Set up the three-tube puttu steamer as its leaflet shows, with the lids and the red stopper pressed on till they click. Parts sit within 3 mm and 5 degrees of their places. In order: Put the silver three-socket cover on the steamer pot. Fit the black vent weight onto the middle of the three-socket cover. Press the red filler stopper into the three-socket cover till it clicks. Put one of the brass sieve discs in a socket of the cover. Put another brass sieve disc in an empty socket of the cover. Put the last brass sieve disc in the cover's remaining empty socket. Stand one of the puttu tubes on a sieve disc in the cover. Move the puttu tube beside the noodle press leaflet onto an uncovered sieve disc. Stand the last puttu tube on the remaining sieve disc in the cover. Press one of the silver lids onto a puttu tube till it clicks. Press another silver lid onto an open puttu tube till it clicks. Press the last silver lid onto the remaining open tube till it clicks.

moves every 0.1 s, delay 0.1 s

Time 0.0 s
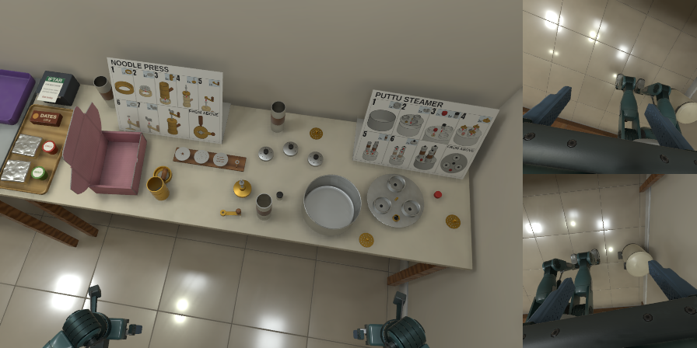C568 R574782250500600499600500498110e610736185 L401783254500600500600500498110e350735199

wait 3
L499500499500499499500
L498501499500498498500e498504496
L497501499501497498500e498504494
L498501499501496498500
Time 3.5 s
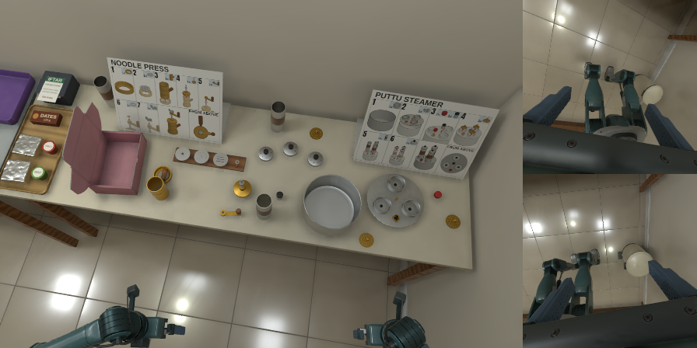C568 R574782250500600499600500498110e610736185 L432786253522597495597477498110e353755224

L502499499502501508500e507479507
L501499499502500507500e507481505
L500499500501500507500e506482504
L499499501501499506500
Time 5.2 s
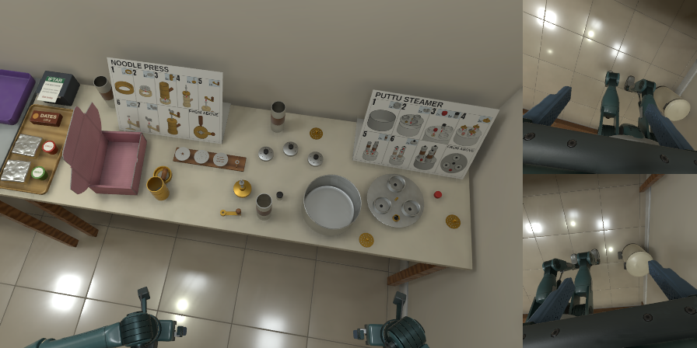C568 R574782250500600499600500498110e610736185 L431785253500600500600500498110e359738229

hold
R501501500500501501500
R502502500501502503500
R502503501501503504500
R502504501501503504500e503510497
R502505502500504505500e503509496
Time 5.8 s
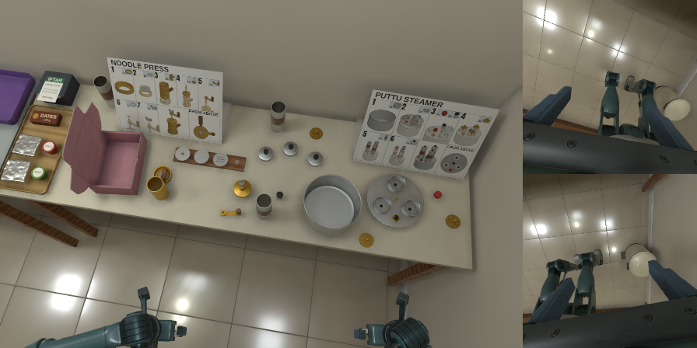C568 R574782250496600500600504495110e611740184 L431785253500600500600500498110e359738229

R501506503501504506500e504515498
R500508504501504507500e504517499
R499509505501504507500e504520501 Le500497498
R497509506500504508500e504520504
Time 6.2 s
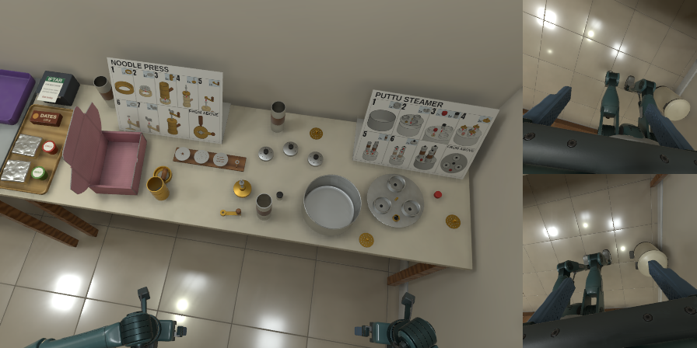C568 R575784251489599502599511490110e612745183 L431785253500600500600500498110e359738229

R494509507500503508500e504522507
R492510509500502509500e504523508
R489510511500501509500e503523512
R486509513500500508500e502521516
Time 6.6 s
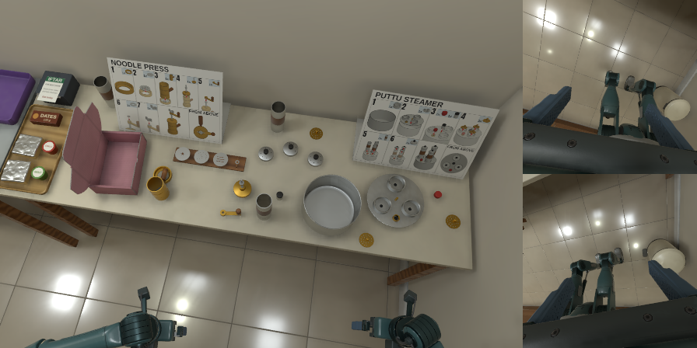C568 R573789254476597503596524485110e614754186 L431785253500600500600500498110e360737229

R484508514500499507500e500520520
R481507515499498506500e499517522 Le500501500
R479506515499497505500e499513525
R476503517499496503500e497509530
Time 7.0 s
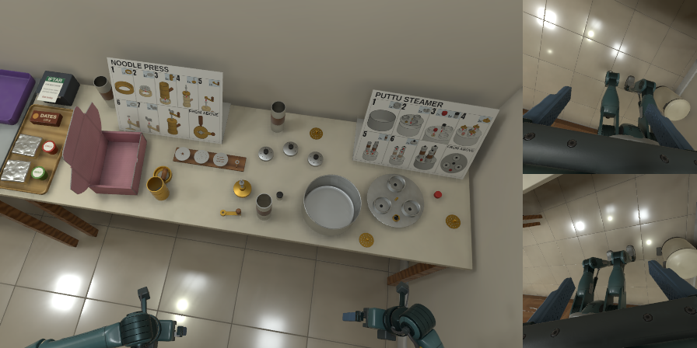C568 R566792260466594502593534486110e614763193 L431785253500600500600500498110e359738229

R476503517499496501500e496505531
R477501516499496500500e495499530
R478499515499495498500e494495529
R479497514500495497500e492490528 Le500499499
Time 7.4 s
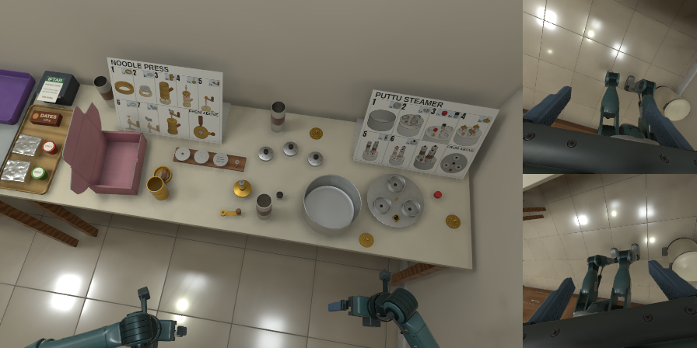C568 R556793267464593498593536491110e613765206 L431785253500600500600500498110e359738229

R482497513500496495500e491486526 Le500499499
R485496513500497494500e490483524
R487495512500497493500e490481522
R489494511501498492500e490481519
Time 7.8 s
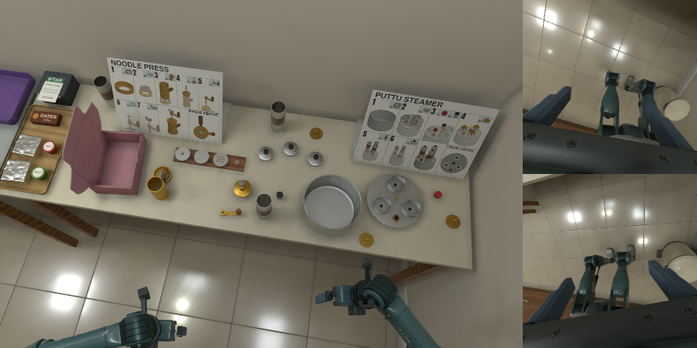C568 R549792272470595495595530496110e609760217 L431785253500600500600500498110e360737229

R492493509501498491500e490479516
R495493508502499491500e490476512 L500500500
R498493508502500491500e491477509
R500493508502501492500e491480508
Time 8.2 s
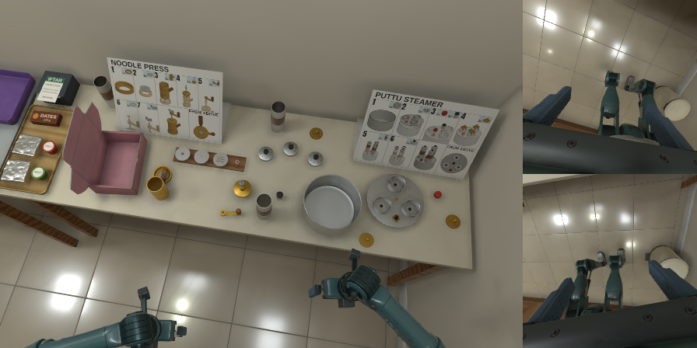C568 R545789277483598496599517500110e605751224 L431785253500600500600500498110e360737229

R501493507501501493500e492482506
R502494505502501493500e492482504
R502494504502501494500e494485502
R502495503501501495500e495489502
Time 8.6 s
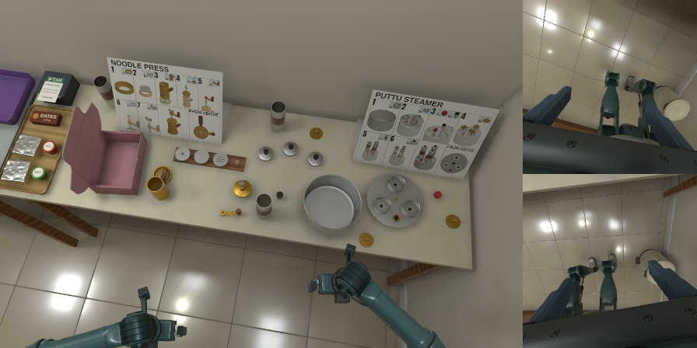C568 R546787279494600498600506499110e601742227 L431785253500600500600500498110e360737229

R502497503e497493501
R502498502501500498500e498495500
hold
hold
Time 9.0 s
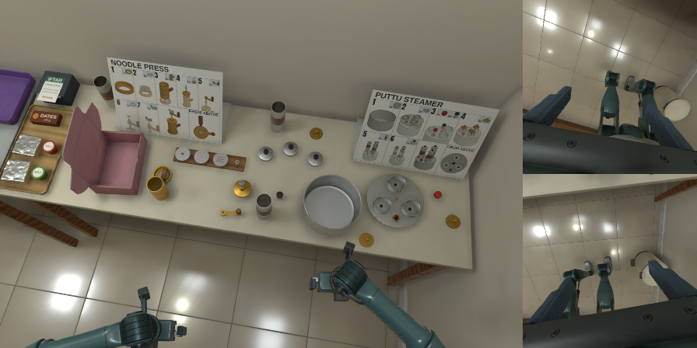C568 R547785281499600500600501498110e600739227 L431785253500600500600500498110e360737229

hold
hold
B503499498
B510498494
B520496489
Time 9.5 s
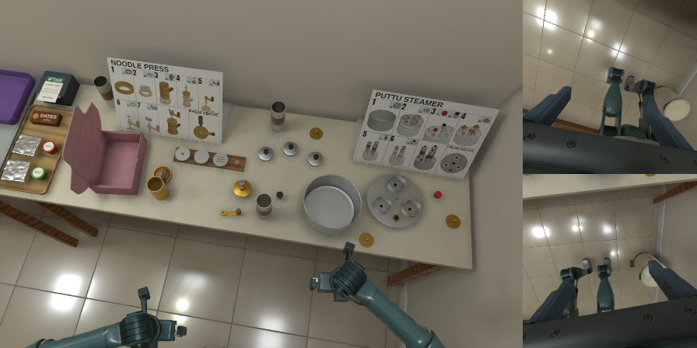C568 R547785281500600500600500498110e600739227 L431785253500600500600500497110e360737229

B529494484
B538492479
B546490475
B553488471
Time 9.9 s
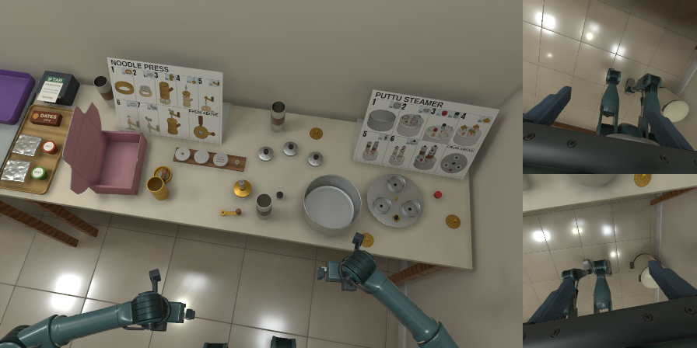C568 R554785289500600501600500494110e605739233 L437785266500600500600500493110e365737245

B559487467
B563486464
B566485463
B568484461
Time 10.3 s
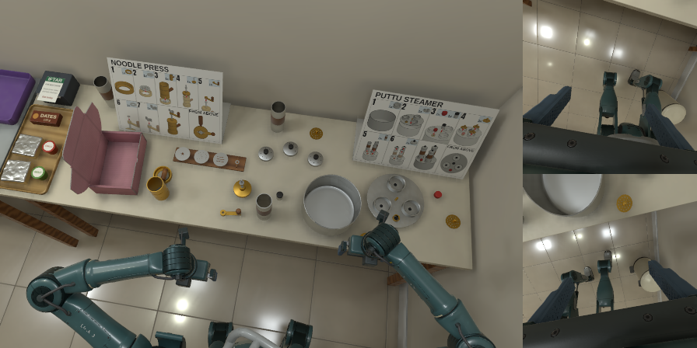C568 R570785305500600500599500484110e615739245 L452785294500600500599500484110e378737279

B569484461
B569484461
B568484462
B565485463
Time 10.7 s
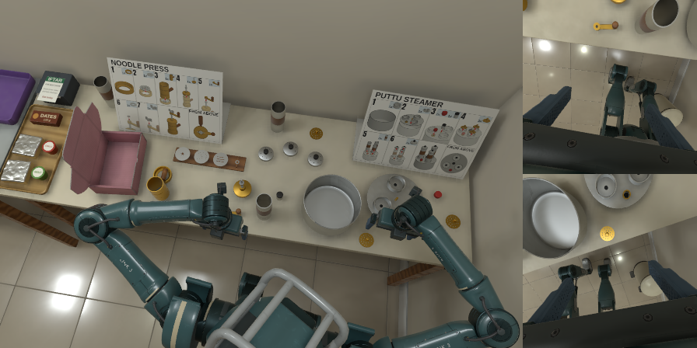C568 R592785323500600500596500473110e630739258 L473785325500600500596500473110e398737319

B560486466
B554488470
B548490473
B541491477
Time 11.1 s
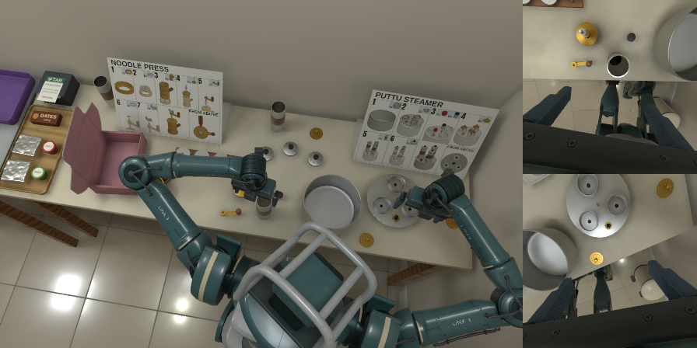C568 R613785336500600500593500464110e645739267 L495785350500600500593500463110e420737352

B532493482
B523495487
B514497492
hold
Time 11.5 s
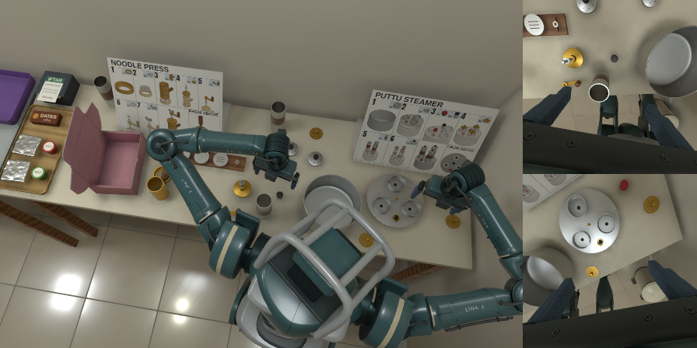C568 R625785342500600500591500459110e653739272 L508785363500600500591500458110e433737369

hold
hold
hold
hold
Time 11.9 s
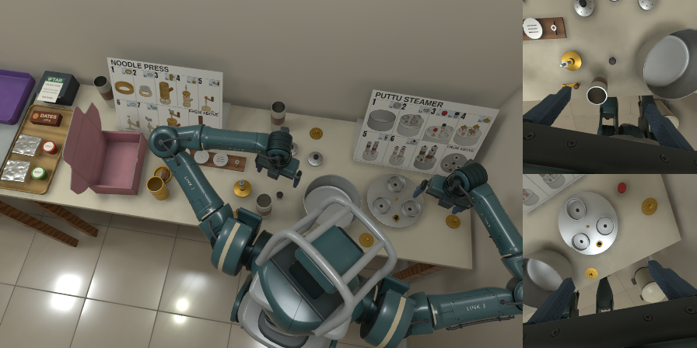C568 R627785343500600500591500458110e654739273 L510785364500600500591500457110e435737371

hold
hold
R501513504500501500469 L501513501500498500460
R503527509500503500500 L502528504500496500460
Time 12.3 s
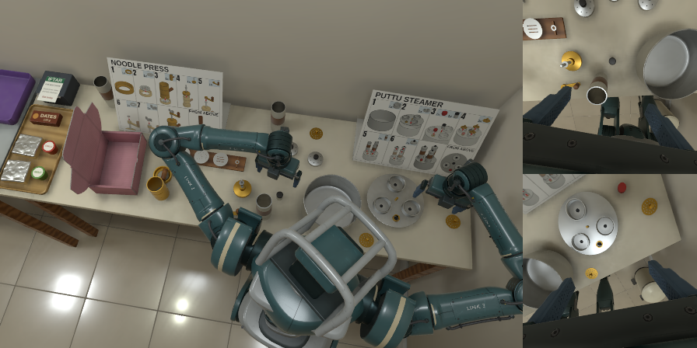C568 R627785343500600500591500458110e654739273 L510785364500600500591500457110e435737371

R505541513500505500500 L503542506500494500460
R507549516500507500500 L503550507500492500460
R507554517500508500500e500515516 L504555506500490500460e505517509
R507555517500508500500e499514518 L504556507500489500462e507516509
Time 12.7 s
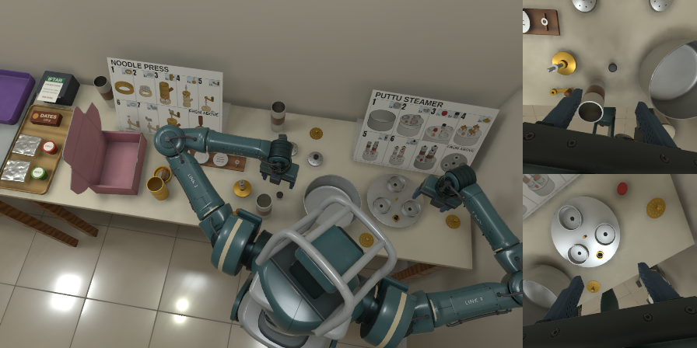C568 R629803349500600500587500451079e655744277 L511804366500600500594500467075e435743374

R506555516500508500500 L504556507500489500500
R506553515500507500500 L503554507501490500500
R505545512500506500500 L502545505501493500500
R504535508501504499500 L502534504500495500500
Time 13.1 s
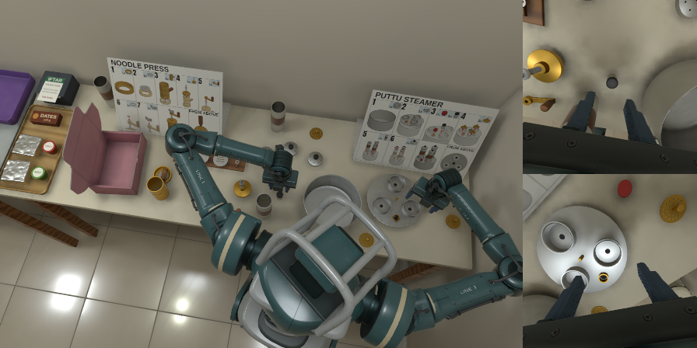C568 R631826355500600499581500442079e654751285 L512827369500600500598500481042e439751378

R502519504 L501519502
hold
R500500500500500500500
hold
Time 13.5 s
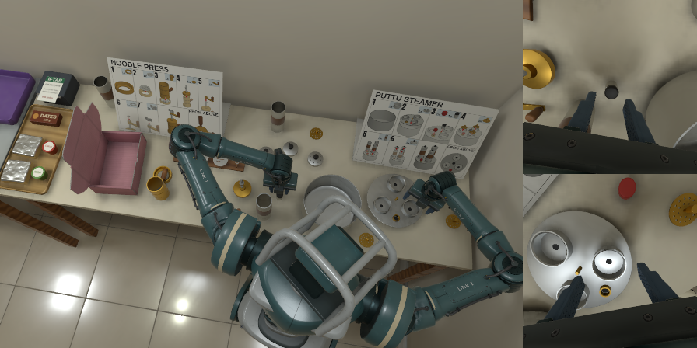C568 R632833357500600500580500440079e654755288 L513834370500600500599500484042e441756379

hold
hold
R499508501500499501500
R499517501
R499525501499499501500
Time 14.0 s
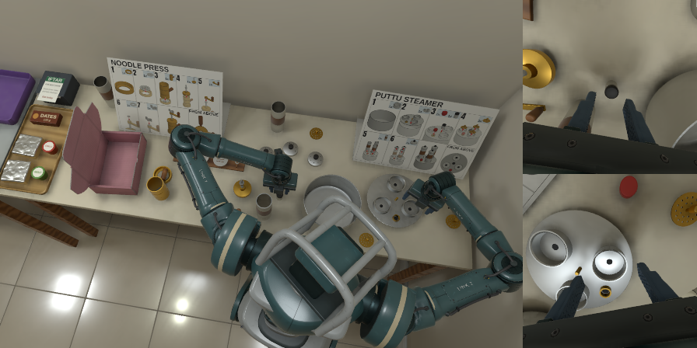C568 R632835357499600500580500440079e654755288 L513834369500600500599500484042e441756379

R499526500500499500500
R500523500e498506506
R500517500
R500510500500500500500
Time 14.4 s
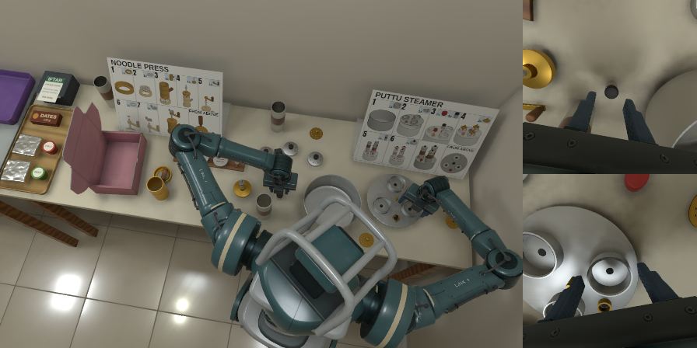C568 R631844357499600500581500441079e653759291 L513834370500600500599500484042e441756379

hold
hold
hold
L502507499
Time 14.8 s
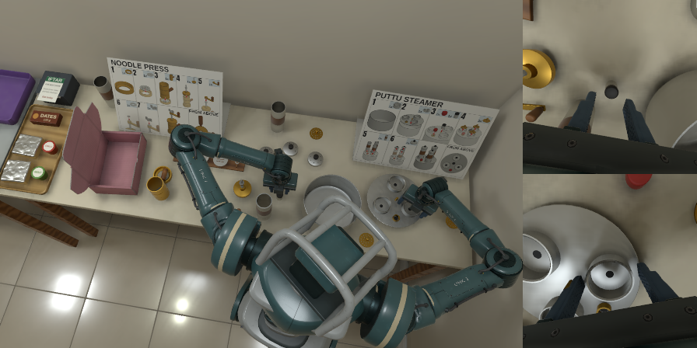C568 R631847357499600499581500441079e653760291 L513834370500600500599500484042e441756379

L503515498
L502521498
L501521500e507506504
L500519500
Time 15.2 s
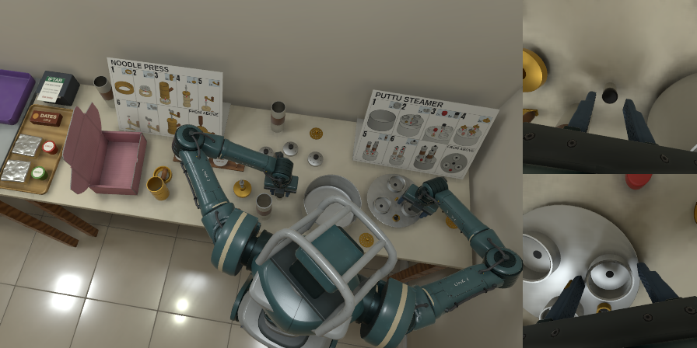C568 R631847357499600500581500441079e653760291 L514839369500600500599500483042e443758381

L500515500
L500509500
hold
hold
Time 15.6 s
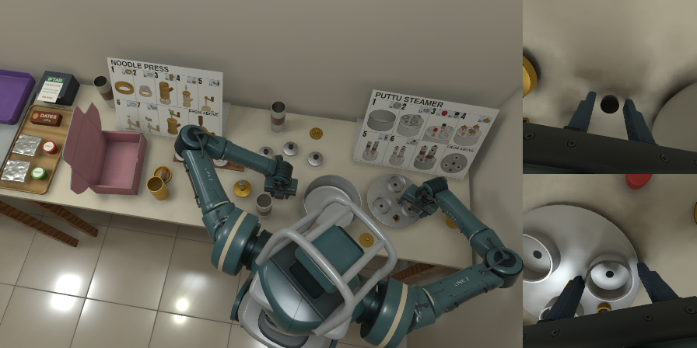C568 R631847357499600500581500441079e653760291 L514845369500600500599500483042e445760382

hold
R500500500500500500460 L500499500501500500460
R500500500500500500460 L500499500501500500460
R500500500500500500460 L500500500500500500463
R500500500500500500460
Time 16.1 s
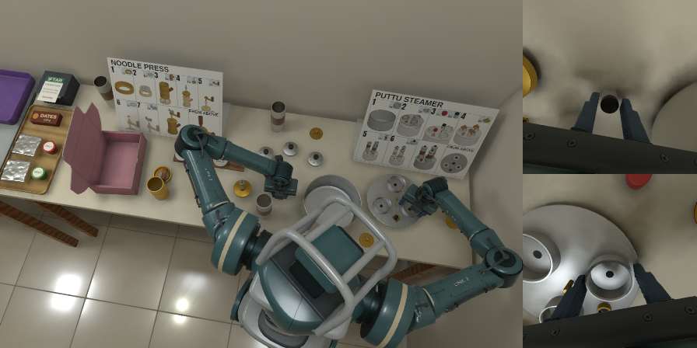C568 R631847357499600500581500441064e653760291 L514845369500600500599500483028e445760382

R500500500500500500490
R500500500500500500490
R500493500500500500490 L499494501
R500481500 L498483502
R497464501 L492472508
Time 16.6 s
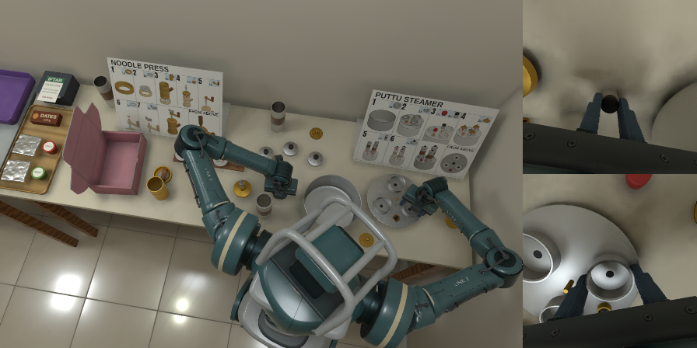C568 R632846356499600499581500441062e653760291 L514844369500600500599500483024e445760381

R494450501 L483467517
R489445501501501501500 L475468525
R484445500 L472472531500500499500
R476449500501501501500 L473482529
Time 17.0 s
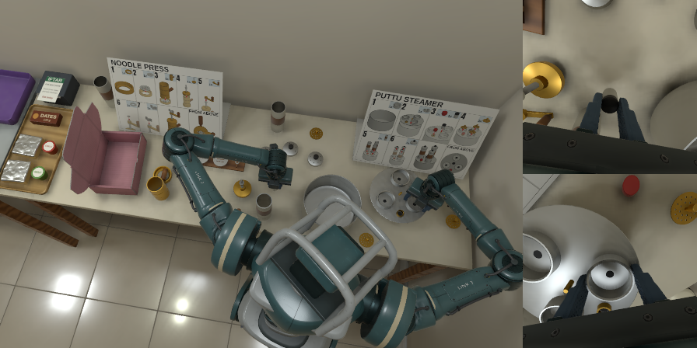C568 R630831357500600499581499441062e653753289 L509833374500600500599500484024e435755376

R469453500501501502500e494479503 L478495523
R462460499e492479508 L486503515e492501492
R456467499500501501500e490481512 L493503507
R450476499e488485518
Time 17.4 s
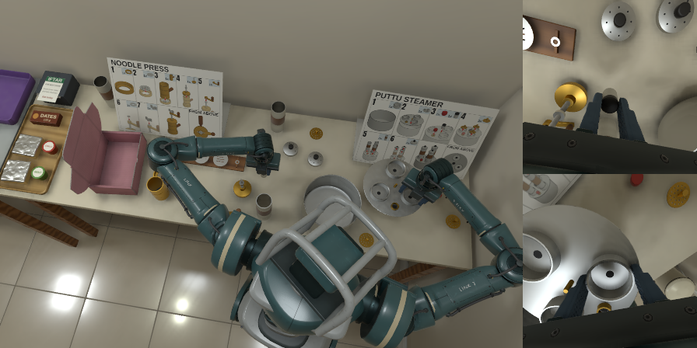C568 R618810357500600499580500440062e651744290 L498828386500600500599500484024e426756369

R447484499501501501500e485486521 L500501500
R445491499e483489524
R444497499501501502500e480491527
R445503499e478494529
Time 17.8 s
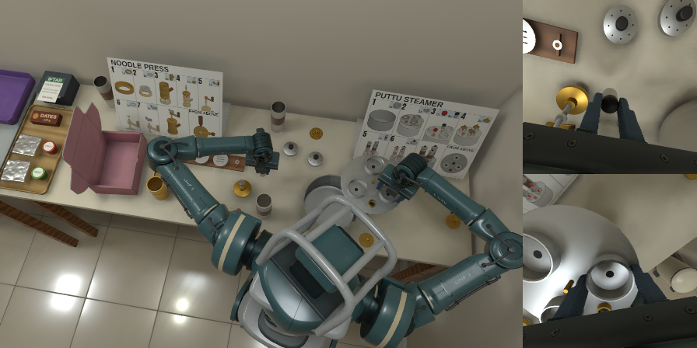C568 R596803356501600499579499438062e644738299 L498829386500600500599500484024e426756369

R446508499e475496530
R447514498501501501500e473500531
R450518498e472504530
R458520499e475507526
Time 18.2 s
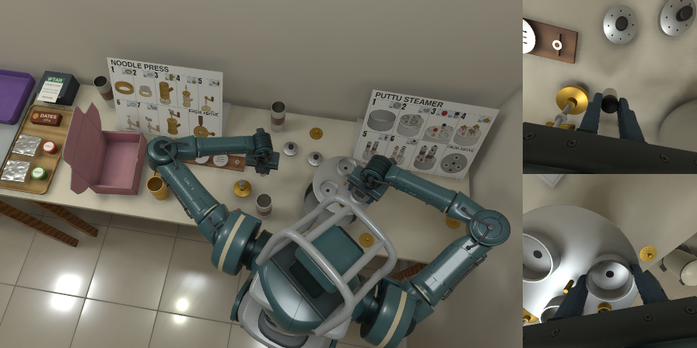C568 R574807355501600499578499437062e634736313 L498829386500600500599500484024e426756369

R470521500500500502500e481510520
R483516500e490507511
R493508500e496503504
hold
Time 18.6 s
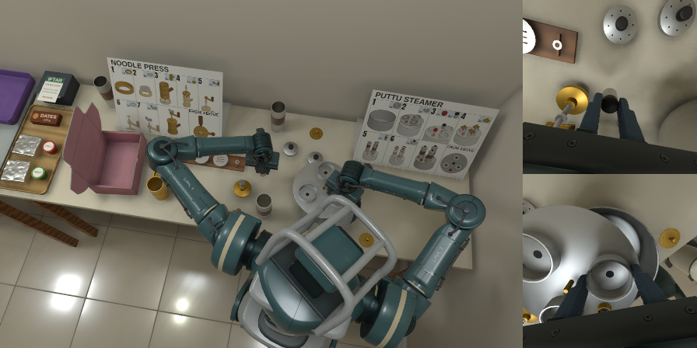C568 R560816355500600498577499437062e625739322 L498829386500600500599500484024e426756369

hold
R500497501502500502500
hold
R500498500
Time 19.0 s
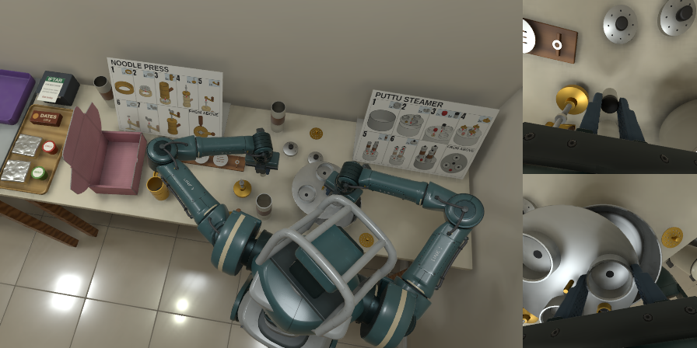C568 R560816355500600498577499437062e625739322 L498829386500600500599500484024e426756369

hold
R503499497
R509500491
R515501486
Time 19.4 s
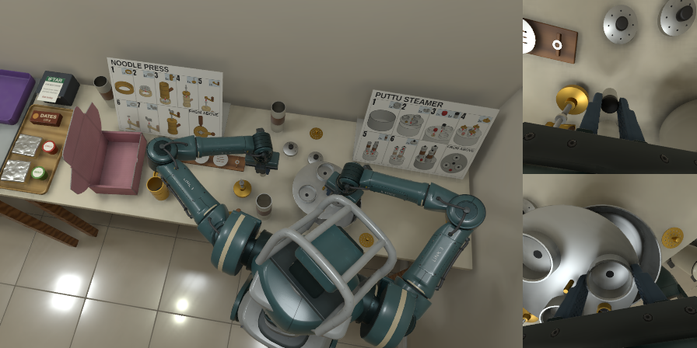C568 R560816355499600499577500437062e625739321 L498829386500600500599500484024e426756369

R518502484
R517503485
R514505488
R509504493
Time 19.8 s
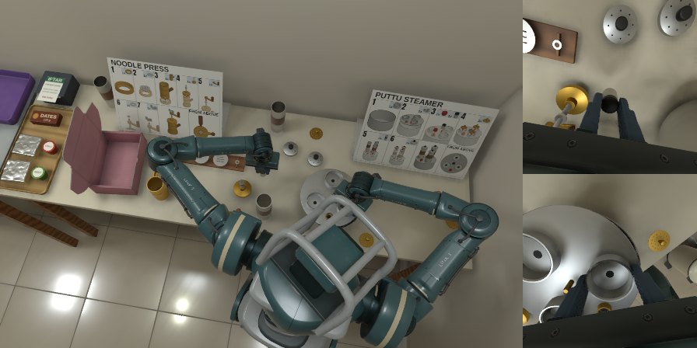C568 R567818348499600499577500437062e632740316 L498829386500600500599500484024e426756369

R503501497
R500498499
hold
hold
R500499500
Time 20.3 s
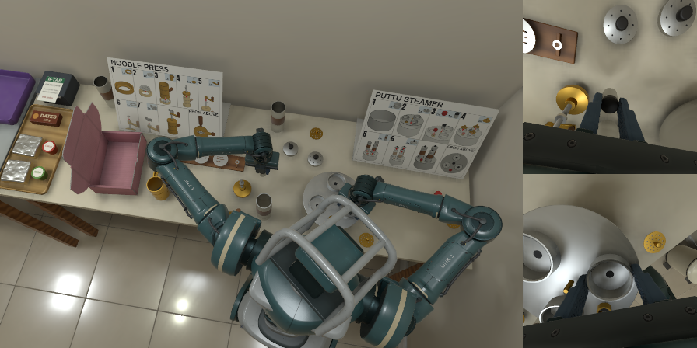C568 R570819346499600499577500437062e634741314 L498829386500600500599500484024e426756369

R500502500
R499504500
R499504501
R499504501
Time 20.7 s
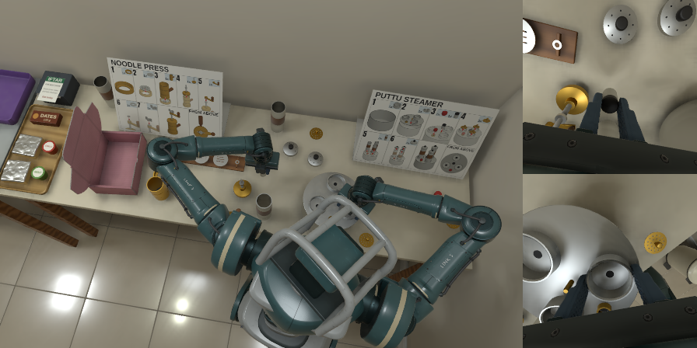C568 R569821346499600499577500437062e634741314 L498829386500600500599500484024e426756369

R500504500
R500504499
R500503500
R500498500
hold
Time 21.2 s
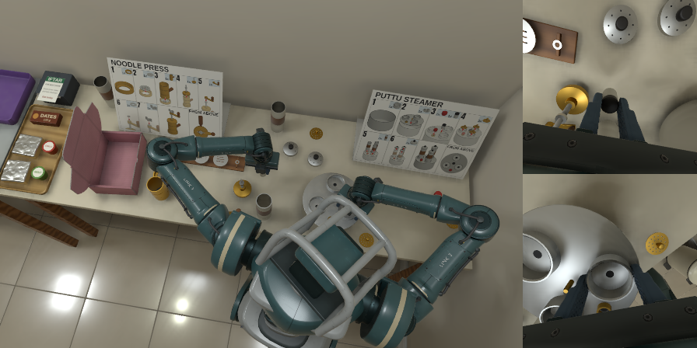C568 R569823346499600499577500437062e634742315 L498829386500600500599500484024e426755369

hold
hold
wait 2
R500500500500500500514
hold
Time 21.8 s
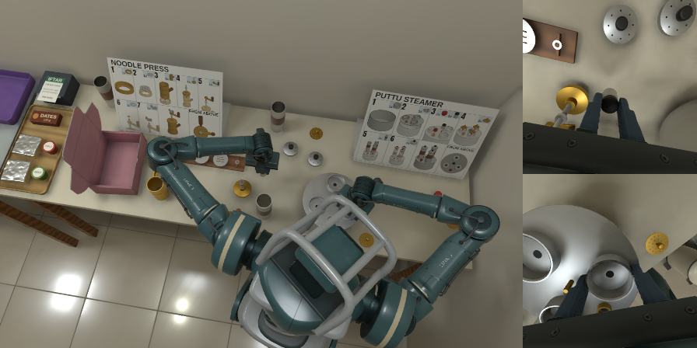C568 R569822346499600499577500437062e634742315 L498829386500600500599500484024e426756369

hold
hold
R500499499 L501499500
R499490499 L507495496
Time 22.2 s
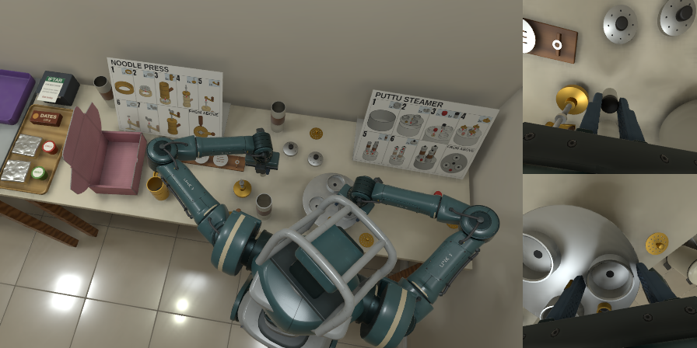C568 R570822347499600499577500437076e634742315 L498829386500600500599500484024e426756369

R501477500 L516489492
R514474503500501500500 L527482487
R531479508500503500500 L535477483
R546489512500504500500 L539475480
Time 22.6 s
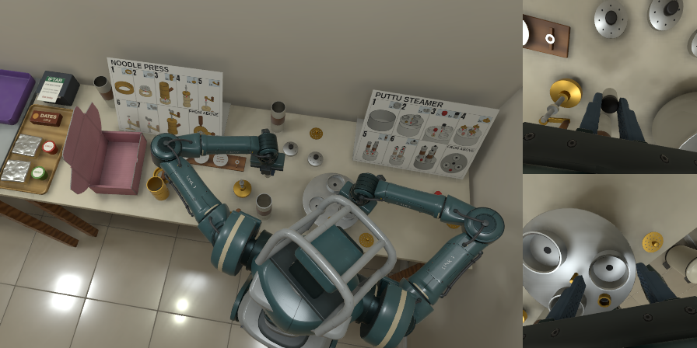C568 R571815347499600499577500436076e636739312 L504824383500600500599500484024e431753372

R552498514500505500466 L541475479e538479518
R554505514500505500500 L542476479
R555508514500506500500e517509477 L542476479
R554510514500506500500e513508481 L542478479499500500500
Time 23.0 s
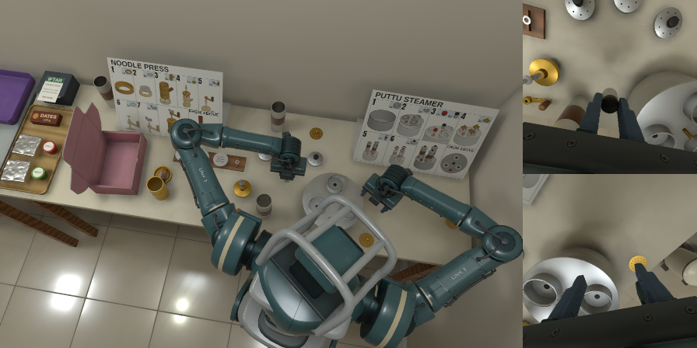C568 R592813352499600499573501431068e645742301 L521814375500600501599500484024e447745380

R553511514500507499500 L542479479
R553512514500507499500 L544482479
R553512514501507499500 L544484478
R553513514501507500500 L544491478500500500500e551488499
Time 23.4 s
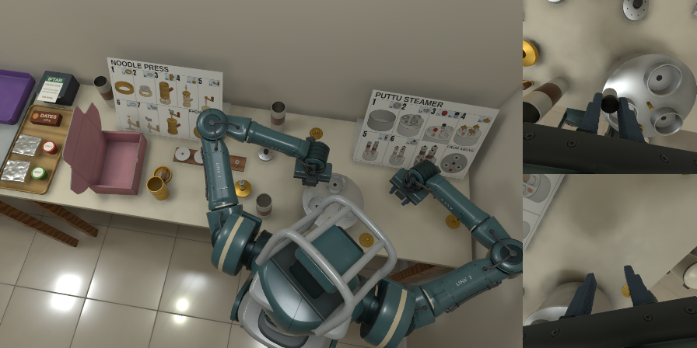C568 R614818358499600499566500425042e650746294 L539806366500600500599500484024e466738384

R552514514500506500500 L543499479
R552515514500506500500 L533510484
R551516514500506499500 L520519491
R550518513501506499500 L508516497
